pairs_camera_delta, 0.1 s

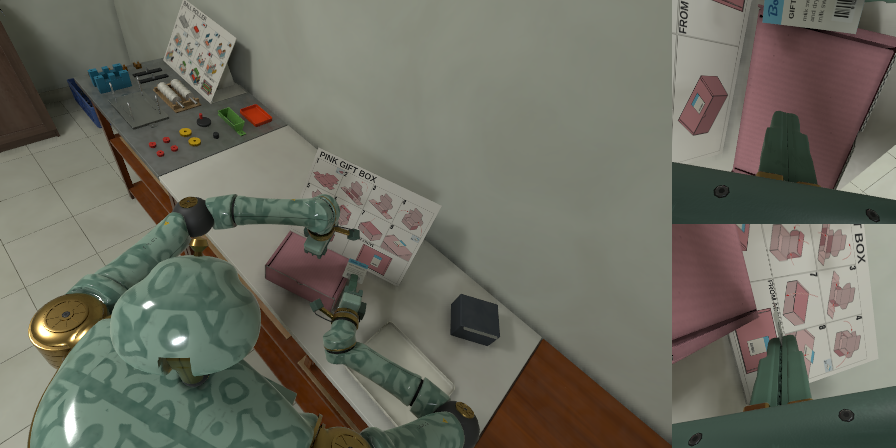R 49 157 1000, 19 -63 75, 21 -72 -66, 0. L -38 74 1009, -1 48 88, -43 79 -43, 0. Base. Camera 981, 17 -62 -76

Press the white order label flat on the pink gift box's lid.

R: position x=-53 y=-15 z=+4 rotation rx=-0.5 ry=+1.5 rz=+1.9 grip=+3 | L: position x=+0 y=+0 z=+0 rotation rx=+0.1 ry=+0.1 rz=+0.0 grip=+4
